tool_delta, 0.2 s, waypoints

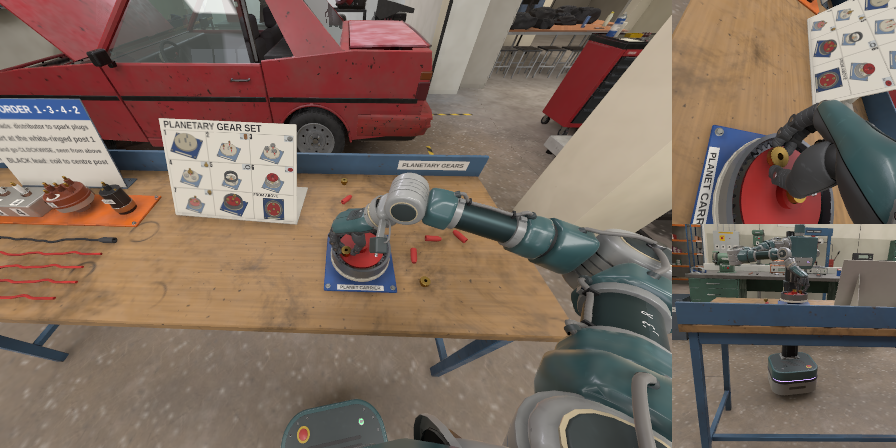R 26 464 331, 1 100 0, -91 0 41, 18, tips 14 30 124, 24 63 126, 6 63 125, -9 40 61, -21 39 55. Base. Head -9 48. Camera 1391, 0 74 67, 100 0 0

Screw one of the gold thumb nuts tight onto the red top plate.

R500500500500500546485t503513496i498492498m500494498r500500498l500500499 B500500500
